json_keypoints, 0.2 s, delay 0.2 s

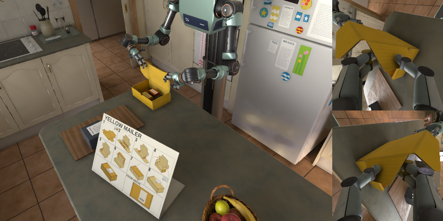R 473 -132 165, 0 82 -57, 30 55 78, 28, tips 0 -24 146, 12 22 147, -12 21 146. L 471 139 166, 1 -82 -57, -30 55 -78, 28, tips 0 24 145, 12 -22 146, -12 -21 147. Base. Camera 1226 1116 942, -46 -63 -63, -78 62 -4
{"right": {"points": [473.1, -230.9, 233.7, 465.3, -145.6, 146.2, 479.8, -119.2, 184.0], "thumb": [0.0, -23.8, 145.5], "index": [11.5, 22.0, 146.7], "middle": [-11.5, 21.0, 146.5]}, "left": {"points": [469.9, 237.7, 235.0, 463.5, 152.5, 147.4, 477.9, 126.4, 184.8], "thumb": [0.0, 23.5, 145.4], "index": [11.5, -21.9, 146.4], "middle": [-11.5, -21.0, 146.7]}, "base": [0.0, 0.0, 0.000]}

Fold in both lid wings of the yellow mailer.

{"right": {"points": [482.5, -208.9, 220.8, 480.2, -109.1, 152.6, 484.1, -95.8, 177.9], "thumb": [0.0, -16.0, 143.3], "index": [11.5, 15.0, 144.7], "middle": [-11.5, 14.2, 144.4]}, "left": {"points": [480.1, 215.7, 221.5, 478.5, 116.9, 151.5, 483.0, 102.0, 179.9], "thumb": [0.0, 17.2, 143.7], "index": [11.5, -18.0, 145.4], "middle": [-11.5, -16.0, 145.7]}, "base": [0.0, -0.2, 0.000]}
